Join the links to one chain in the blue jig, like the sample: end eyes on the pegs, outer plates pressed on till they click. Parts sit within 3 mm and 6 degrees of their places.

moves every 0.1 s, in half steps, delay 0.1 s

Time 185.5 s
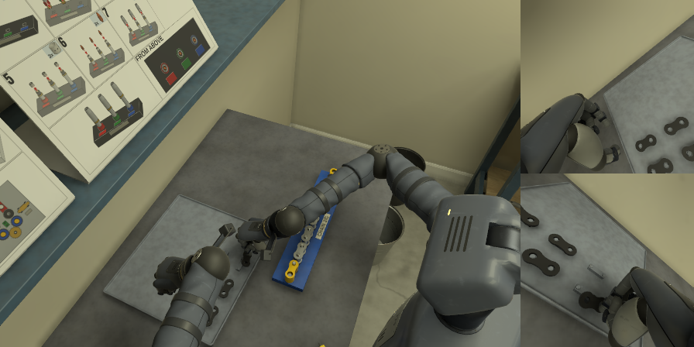C548 R492757413500600501409500542000t521544580i517546624m506543574r490540566l478539560e581700449 L453722368500600501591500458019t515477624i516430625m506457574r490460566l478461560e459669278

R506506513i499506502
R505504512
R505504512
R504506514
R504506514i499505501
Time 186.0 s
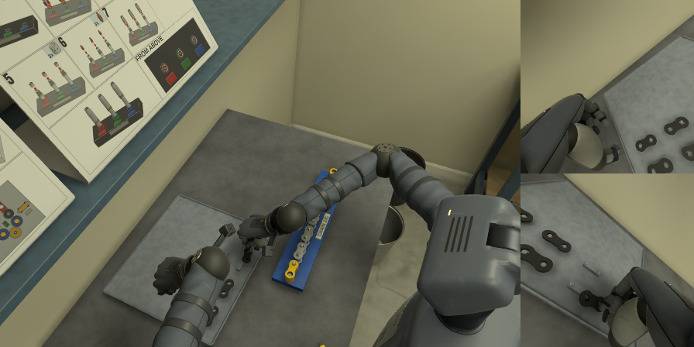C548 R493757416500600501409499542000t521544580i517548625m506543574r490540566l478539560e584699449 L453722368500600501591500458019t515477624i516430625m506457574r490460566l478461560e459669278

R505506515
R506506513
R505504512
R505504512i499506502
R505506512
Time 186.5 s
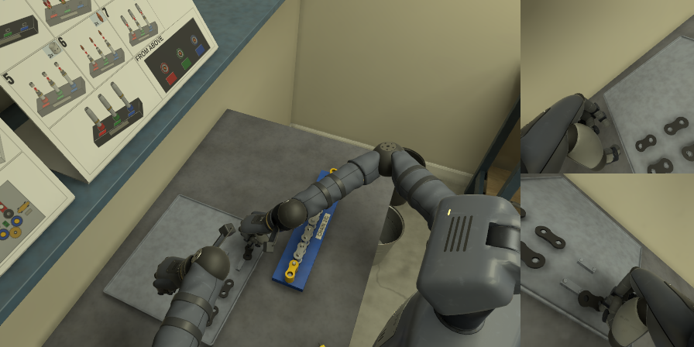C548 R494757419500600501409499542000t521544580i517548624m506543574r490540566l478539560e586699450 L453722368500600501591500458019t515477624i516430625m506457574r490460566l478461560e459669278

R506506513
R505506515
R505504512i499502500
R505506512
R505504512i499501500
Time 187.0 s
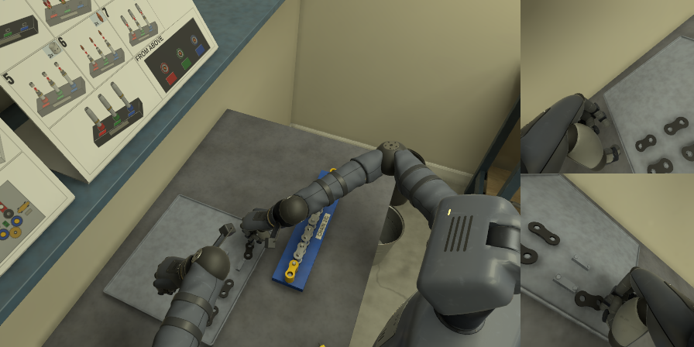C548 R495757422500600501409499542000t521544580i517550625m506543574r490540566l478539560e588699451 L453722368500600501591500458019t515477624i516430625m506457574r490460566l478461560e459669278

R506504510i499504501
R503504506
hold
hold
hold
R500492500
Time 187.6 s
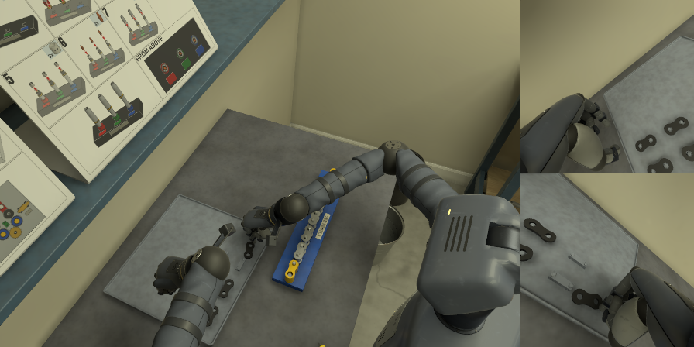C548 R496757423500600501409500542000t521544580i517548624m506543574r490540566l478539560e589699451 L453722368500600501591500458019t515477624i516430625m506457574r490460566l478461560e459669278

R502482501
R500468500i500501500
R500458500i500499500
R500452500i500501500
R501454498i500501500
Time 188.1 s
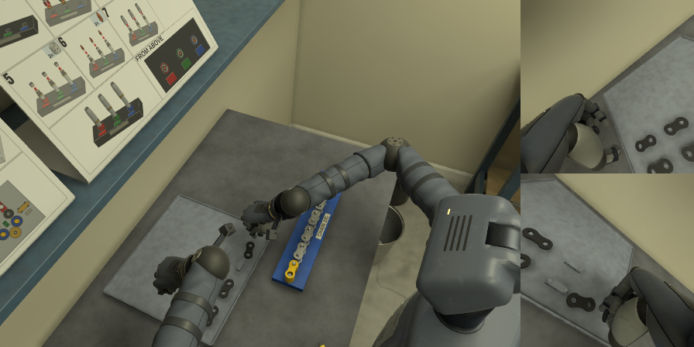C548 R496750424500600501409500542000t521544580i517547624m506543574r490540566l478539560e589696452 L453722368500600501591500458019t515477624i516430625m506457574r490460566l478461560e459669278

R498462499
R500476500i500498500
R500486500
Ri500499500
Ri500501500
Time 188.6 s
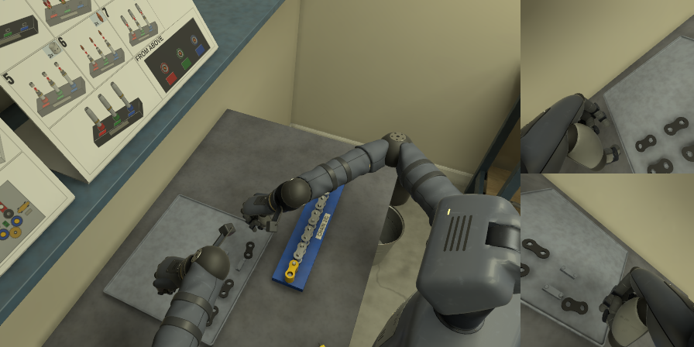C548 R496743424500600501409500542000t521544580i517547624m506543574r490540566l478539560e589692452 L453722368500600501591500458019t515477624i516430625m506457574r490460566l478461560e459669278

hold
hold
hold
R499488495i500502501
R494474490e491484500
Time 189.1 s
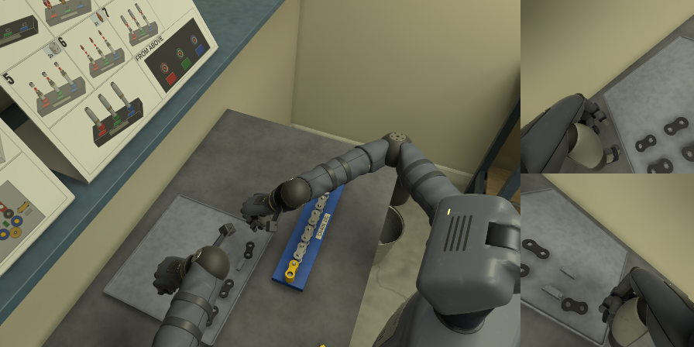C548 R496743423500600501409500542000t521544580i518546624m506543574r490540566l478539560e589692452 L453722368500600501591500458019t515477624i516430625m506457574r490460566l478461560e459669278

R491474483e485480498
R491482483
R494490490
R498494496
hold
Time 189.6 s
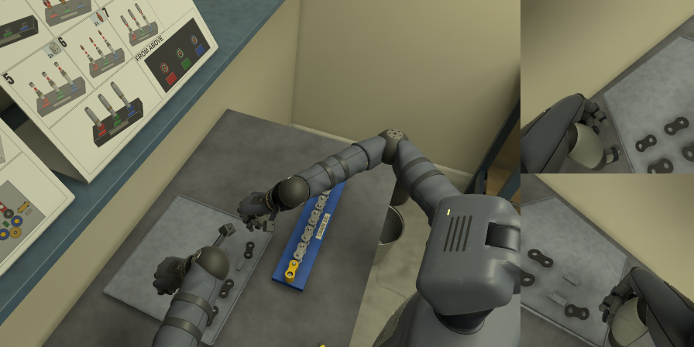C548 R494738420500600501409500542000t521544580i518548625m506543574r490540566l478539560e586689452 L453722368500600501591500458019t515477624i516430625m506457574r490460566l478461560e459669278

hold
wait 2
Rt500500502i499503501
Rt500499516i498517504
Rt497482538i497533504
Rt495454540i498543500
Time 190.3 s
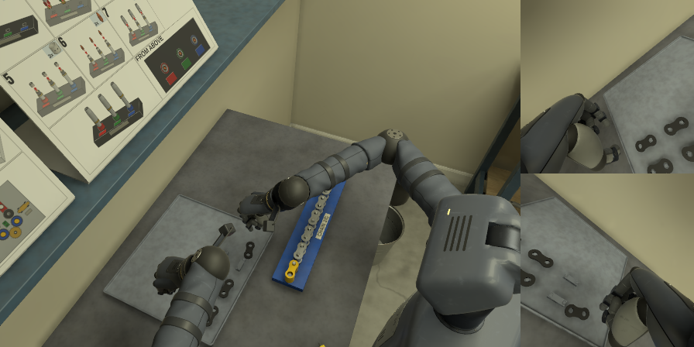C548 R494737420500600501409500542000t521544585i517554626m506543574r490540566l478539560e586689452 L453722368500600501591500458019t515477624i516430625m506457574r490460566l478461560e459669278

Rt496449524i500538496l501500500
Rt498465505i501522496
Rt499484497i500514496
Ri500507498
hold
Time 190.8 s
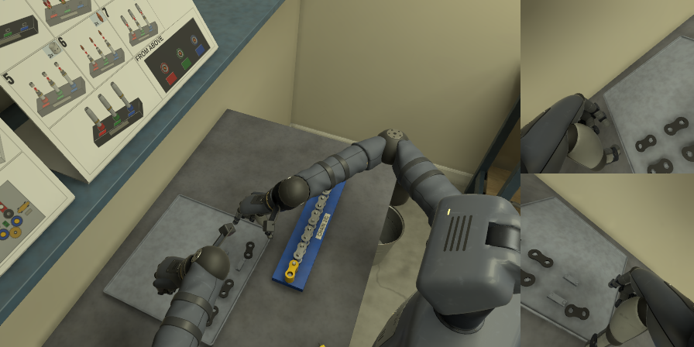C548 R494738420500600501409500542066t516491624i515600625m506543574r490540566l479539560e586689452 L453722368500600501591500458019t515477624i516430625m506457574r490460566l478461560e459669278

hold
Rt500499500
R500502500t500506502i500498501
R497512494500490500500t500516501i500490501
R493526489498480499500t500516499i500488502
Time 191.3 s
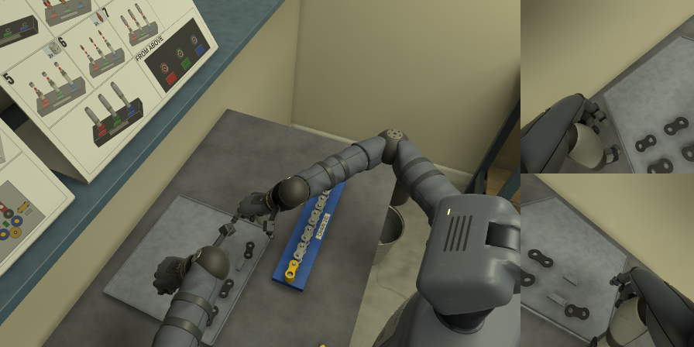C548 R494738420500600501409500542067t515491624i515604624m506543574r490540566l479539560e586689452 L453722368500600501591500458019t515477624i516430625m506457574r490460566l478461560e459669278

R492540486498470499500t500511495i500488499
R492550486497462501500t500509490i500488491
R496550491499472502500t501511485i500488485
R499542495500488500500t501511488i501490485
R499524497t501511492i501491491
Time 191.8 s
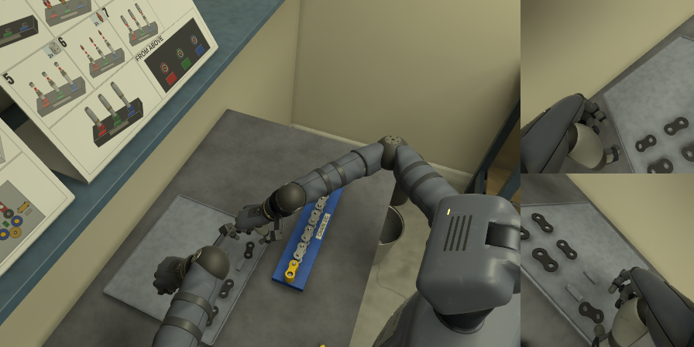C548 R492749417500600500402501517033t516514611i516580613m506543574r490540566l479539560e587694452 L453722368500600500591500458019t515477624i516430625m506457574r490460566l478461560e459669278

Rt500502498i500500499
R500500500t500503498i501496498m500500499r500501499l500501499
Rt500502500i501495499m501500500r500501500
Rt500500499i501496498
Rt500499500i500499500m500500501r500500501l500500501
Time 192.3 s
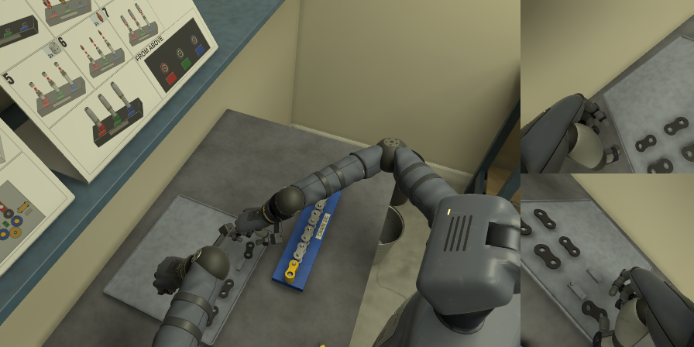C548 R492751417501600500401501517021t517522606i517572607m506543574r490541566l478539559e587696451 L453722368500600501591500458019t515477624i516430625m506457574r490460566l478461560e459669278

Rt500498500i500499500
Rt500502500i500497500m500500499r500500499l501500499
Ri500499500m500501500r500499500l501500500 L502498501
Ri500499500m500500499r500500499
Ri499501500m500500501r500500501
hold
R500506500i500501501
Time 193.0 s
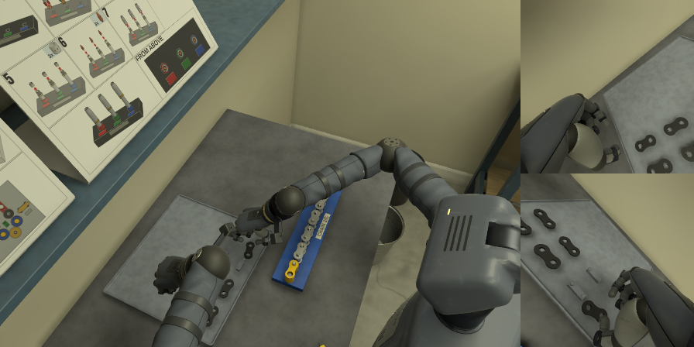C548 R492751417501600500401501517019t517523606i517570607m506544574r490540566l479539560e587696451 L453722369500600501591500458019t515477624i516430625m506457574r490460566l478461560e459669278

R499520502
R498534503
R500540504501500503500
R501536503e499510497
R502528501500500500500e501508498
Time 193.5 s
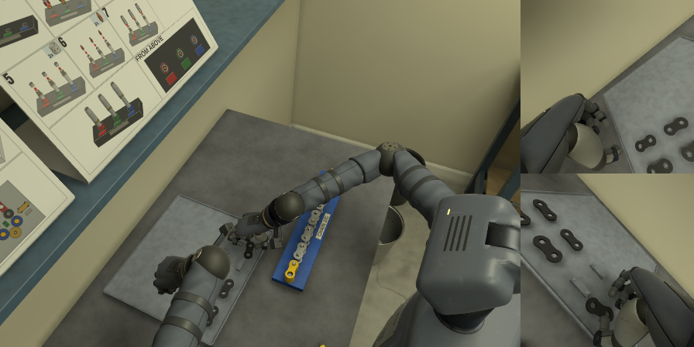C548 R492759417500600500401500517019t517523606i517571608m506544575r490540567l479539560e587699451 L453722369500600501591500458019t515477624i516430625m506457574r490460566l478461560e459669278

R498514499e501510498
R500508500e498504499
hold
hold
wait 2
R500502500
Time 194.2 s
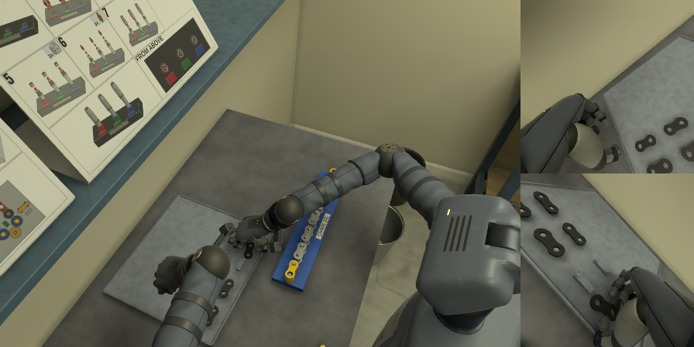C548 R492762417500600500401500517019t517523606i517571608m506544575r490540567l479539560e587701450 L453722368500600501591500458019t515477624i516430625m506457574r490460566l478461560e459669278

hold
R500504500
hold
hold
Rt501505501i501495500
hold
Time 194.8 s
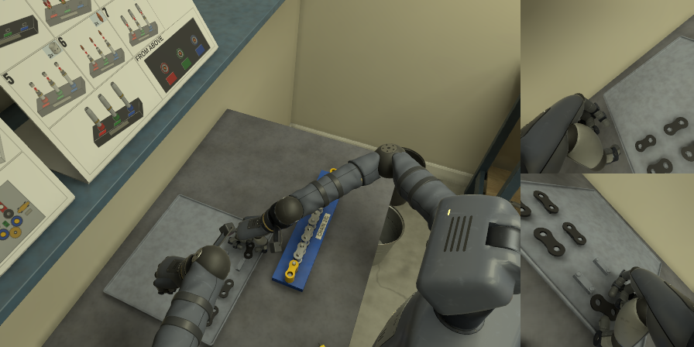C548 R491762417500600500401500517019t516523606i517571608m506544575r490540567l479539560e587701450 L453722368500600501591500458019t515477624i516430625m506457574r490460566l478461560e459669278

Rt501504500i501495500
Rt500502500i500495500
Rt500502500i500495500
R500502500t500502500i500495500
Rt500504500i500495500
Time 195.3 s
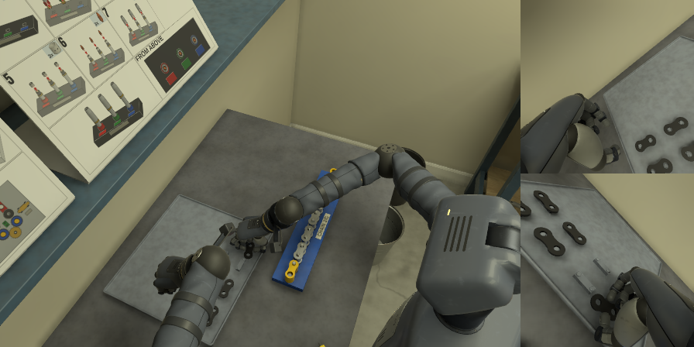C548 R492762417500600500401500517010t517528607i518562608m506544575r490540567l479539560e587701450 L453722368500600501591500458019t515477624i516430625m506457574r490460566l478461560e459669278

Rt500504500i500500499
Rt500501499i500499499
R500502500t501502498i501496498m500500498r500500498l500500499
R500504500t501503498i501494498m500500497r500500497l500500497
Ri501495498m500500497r500500497
R500506500m500500497r500500497l501500497
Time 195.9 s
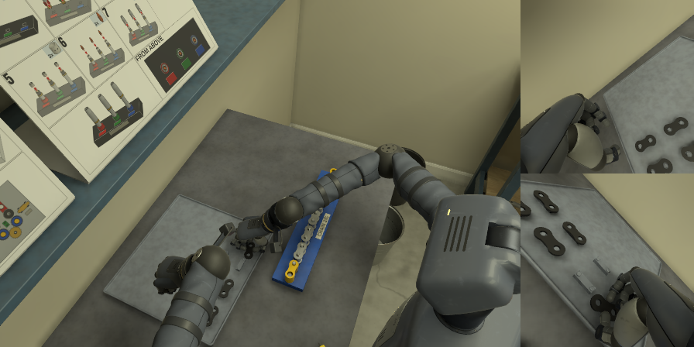C548 R492762418500600500401500517008t517529607i518561608m506544573r490540565l479539558e587701450 L453722368500600501591500458019t515477624i516430625m506457574r490460566l478461560e459669278

Rm500500497r500500497
Rm500500497r500500497l500500498
hold
Rm500500497r500501497l500500498
hold
hold
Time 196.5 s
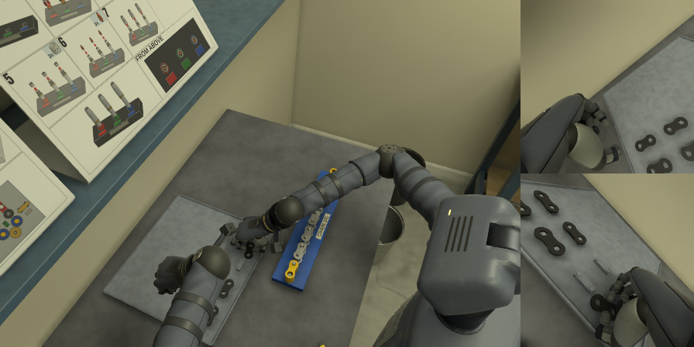C548 R492762417500600500401500517008t517530607i518561608m506544568r490540560l479540554e587701450 L454722368500600501591501458019t515477624i516430625m506457574r490460566l478461560e459669278

R500496500m500501498r499501499l500501499
R498490499
R498482499
R501480498
R502478501
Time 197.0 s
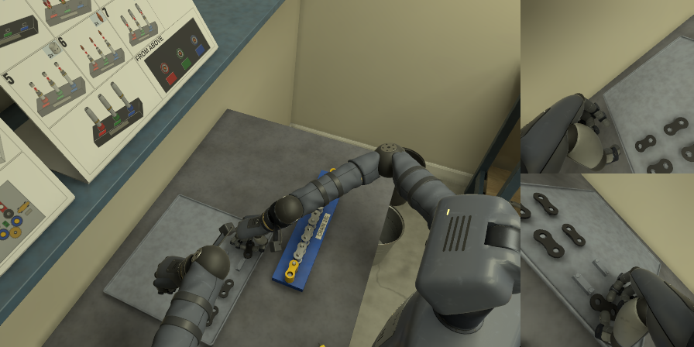C548 R491761417500600500401500517008t518530607i518561608m506545565r490542558l478541553e587700450 L453722369500600500591500458019t515477624i516430625m506457574r490460566l478461560e459669278

R500478500
R498486499
hold
hold
R502478501 L503520502
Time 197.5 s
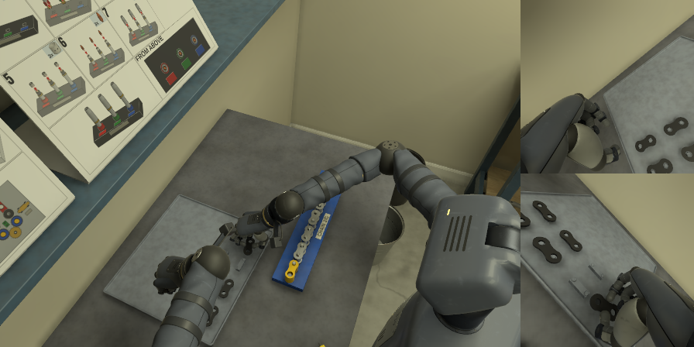C548 R491757417500600500401500517008t518530607i518561608m506545564r490542558l478541553e587698451 L453722368500600501591500458019t515477624i516430625m506457574r490460566l478461560e459669278

R505456503 L506540506
R519436511500502500500 L507564511
R536426518500504500500e539458516 L509578512
R550416529500506500500e555454517 L509584512
R557416533501506498500e558452515 L508576509
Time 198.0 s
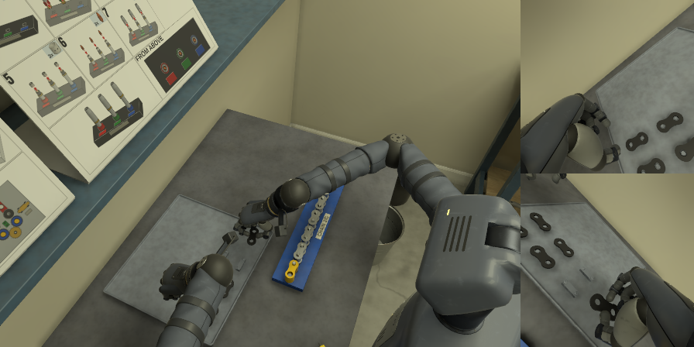C548 R495744420499600500402500518008t518530607i518561608m506545564r490542558l478541553e592692453 L455735370500600500591500458019t515477624i516430625m506457574r490460566l478461560e458675281

R556424532501504498500 L506560506
R549432528498504499500 L502540501
R537448519 L500522500500500500500
R524464514
R512482507501500498500 L500500500
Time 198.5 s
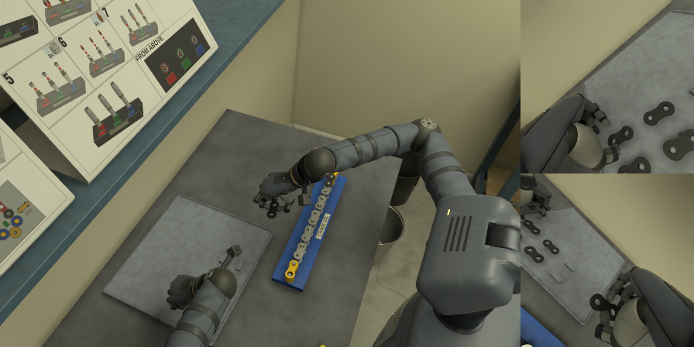C548 R509725427500600500403500523008t518530607i518561608m506545564r490542558l478541553e606683456 L456749372500600500591500458019t515477624i516430625m506457574r490460566l478461560e458682285

hold
R500500500
hold
L500502500
L499512502e500500504
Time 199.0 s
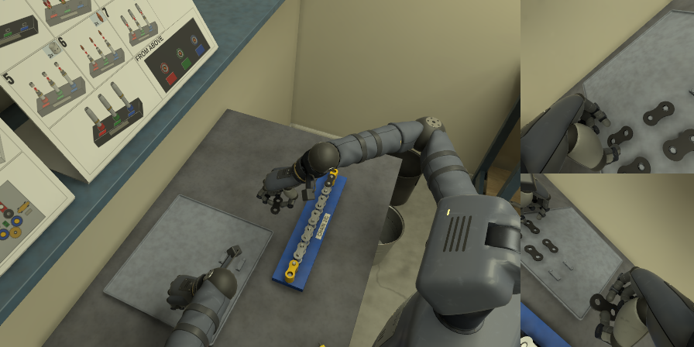C548 R510723428500600500403500523008t518530607i518561608m506545564r490542558l478541553e608682456 L456749372500600500591500458019t515477624i516430625m506457574r490460566l478461560e458682285

Rt499502498r500501499l500501499 L497522501e500504507
L499528502
L499530502
L499522502
L500516500
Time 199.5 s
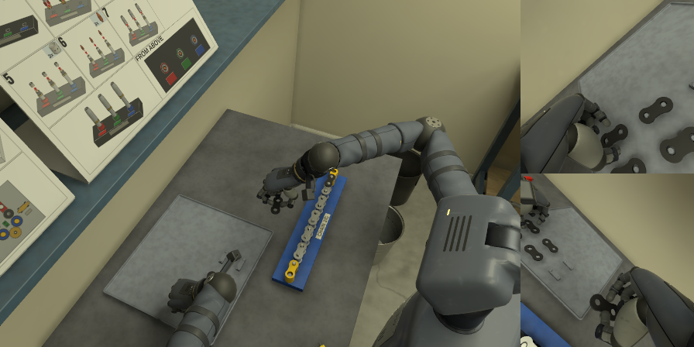C548 R510723428500600500403500523008t518530607i518561608m506545564r490542557l478542552e608682456 L455756372500600500591500458019t515477624i516430625m506457574r490460566l478461560e458684286

hold
L501502498
hold
hold
Rt499503497i501494497 Lt500497500i499503500
Rt499504497i501493497m500500499 Lt500496500i499504500
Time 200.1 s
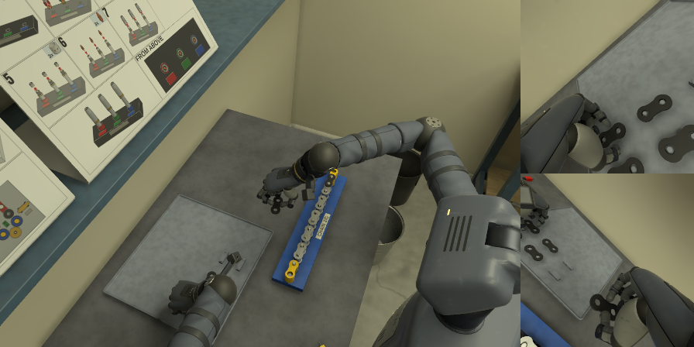C548 R510723428500600500403500523008t518530607i518561608m506545564r490542557l478542552e608682456 L455757372500600500591500458018t515477624i516430625m506457574r490460566l478461560e458685286

Rr500501499 Li500504500
Rm500500499l500500499 Lt500497500i500505500
Lt500497500i500505500
Lt500497500i500505500
Lt500497500i501505500
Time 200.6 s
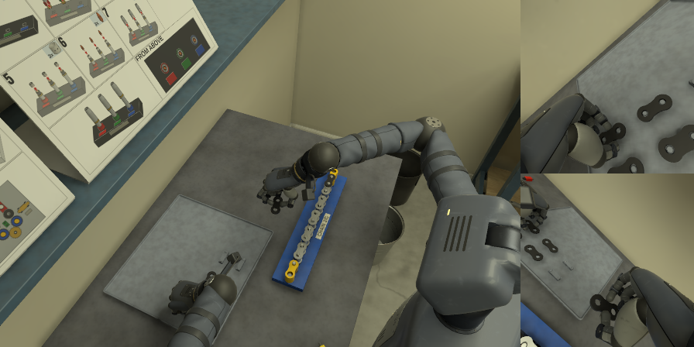C548 R510723428500600500403500523008t517530607i518562609m506545563r490543556l478542551e608682456 L455757372500600500591500458010t515471624i515436625m506457574r490460566l478461560e458685286

L500500500t500501500i500501500
Lt500497499i500505498r500500499
Lt501492498i501508497m500500497r500500497l501499498
R503500502 L500496500t501490497i502509497
R521498516500502500500 L502474501t501490498m500500497r500500497l501499497
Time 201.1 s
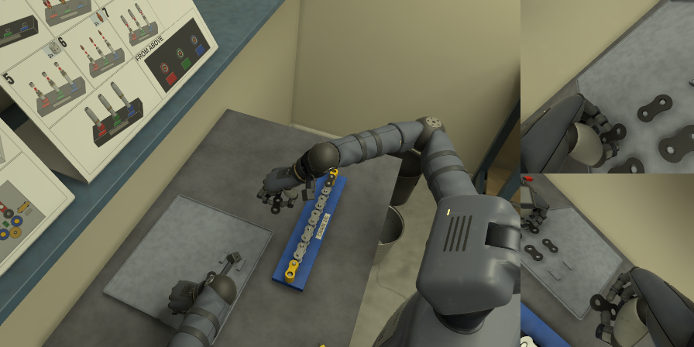C548 R510723428500600500403500523008t517530607i518562609m506545563r490543556l478542551e608682456 L455757372500600500591500458008t515471624i516439625m506457572r490460564l479461558e458685286

R540498534499504502500 L506446501i501508498m500500497r500500497
R565500556497506501500 L526418510m500500497r500500497l500500498e500454507
R583504568497506501500 L549402519m500500497r500500497l500500498
R592514578496508502500 L569398528
R591530579496510502500 L581408532m500500497r500499497l500499498
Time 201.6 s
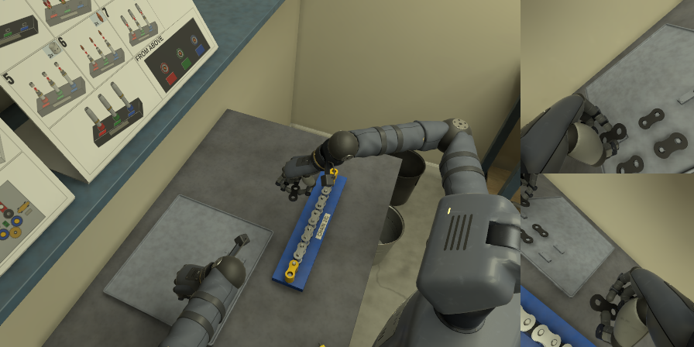C548 R525723441499600499404500527008t517530607i518562609m506545563r490543556l478542551e625682455 L462738375500600501591501458007t515470624i516439625m506456568r490460560l479460555e458677288

R585548574497510501500 L592422536e517452574
R577566567497510501500 L602442540498498499500m500500497r500499498l500499498e525456590
R567576559497508501500 L607466543e528474597
R556578548497506501500 L602484542e531484594
R534568529500504500500 L581496532m500499498r500499499l500499499
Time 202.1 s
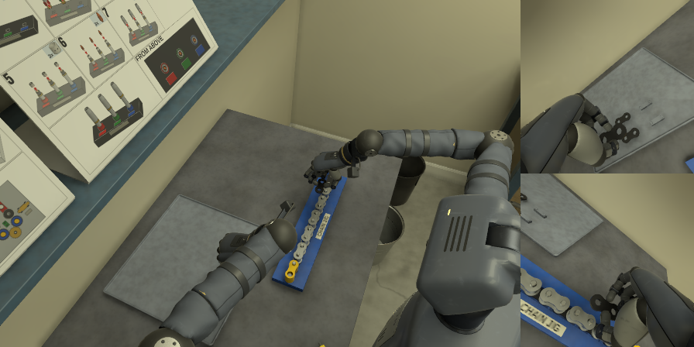C548 R546739460498600496406500535008t517530607i518562609m506545563r490543556l478542551e649685446 L489722386500600500591500459007t515470624i516439625m506456564r490459557l478459552e463667308

R514550512 L554498522
R502526501 L526500510
Lr500499499
R499500497 L499500497
hold
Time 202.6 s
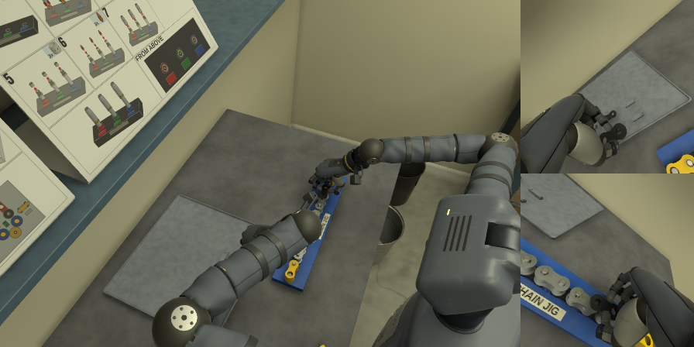C548 R549749463498600496407499536008t517530607i518562609m506545563r490543556l478542551e651686445 L499722390500600500591500459008t515470624i516439625m506455562r490458556l478458551e468665320

R500500500499502502500
R500498500499504506500
R501498498500506509500
R501502498500506507500
R501508498
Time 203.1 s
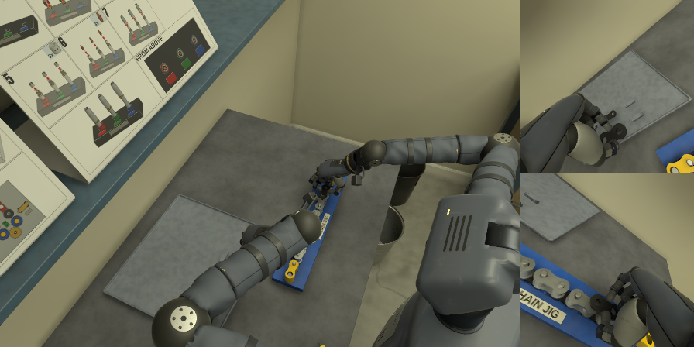C548 R549749462493600496408496539008t517530607i518562609m506545563r490543556l478542551e653685444 L499722390500600500591500459008t515470624i516439625m506455562r490457556l478458551e467666320

R500510500
R500510500
R500506500
R500504500
R500504500
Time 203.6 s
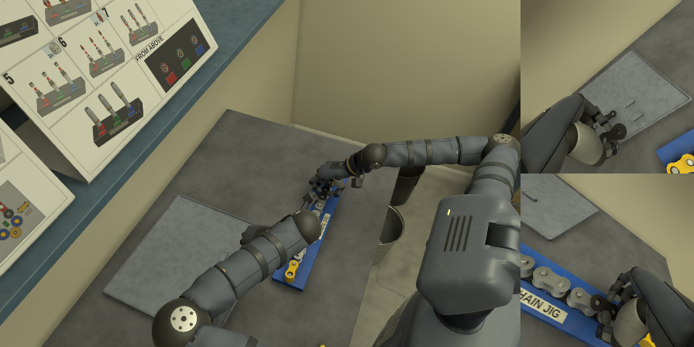C548 R549751462492600496409495540008t517530607i518562609m506545563r490543556l478542551e653686444 L499722390500600500591500459008t515470624i516439625m506455562r490457556l478458551e467666320

hold
hold
hold
Rt500502499i501496498
Rt499500500i500499500
